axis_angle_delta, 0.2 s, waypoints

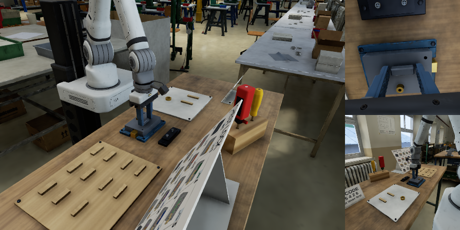R 423 -160 46, -1 1 -100, -1 -100 -1, 45. Base. Camera 843 -729 490, -40 75 -52, 87 48 2

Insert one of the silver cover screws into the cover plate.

position: 1.3 0.5 1.5; rotation: 0.74 -0.67 -0.07 0.1
base: 0.0 0.0 0.0
